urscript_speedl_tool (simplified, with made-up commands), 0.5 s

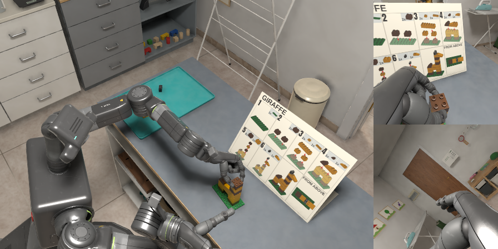R 120 750 334, 97 -6 25, 24 -10 -96, 96, tips 15 -12 123, 21 106 124, 4 106 125, -13 107 122, -28 104 102. L 177 1030 650, 35 77 -53, -84 1 -54, 15, tips 16 -26 124, 15 -67 125, 7 -45 62, -10 -42 56, -22 -42 51. Base. Camera 1174, 0 75 66, 100 0 0

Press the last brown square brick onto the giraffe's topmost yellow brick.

right: speedl(in_tool([0.001, 0.000, -0.001, 0.00, 0.00, 0.00]), a=5)
right: rq_move(0)
right: set_thumb([0.000, 0.000, 0.000])
right: set_index([0.000, 0.000, 0.000])
right: set_middle([0.000, 0.000, 0.000])
right: set_ring([0.000, 0.000, 0.000])
right: set_little([0.000, 0.000, 0.000])
left: speedl(in_tool([-0.009, 0.000, 0.013, 0.00, -0.01, 0.00]), a=5)
left: rq_move(255)
left: set_thumb([0.005, -0.029, -0.012])
left: set_index([0.006, 0.026, -0.014])
left: set_middle([0.000, 0.000, 0.002])
left: set_ring([0.000, 0.000, 0.000])
left: set_little([0.001, 0.000, 0.002])
set_base([0.000, 0.000, 0.000])
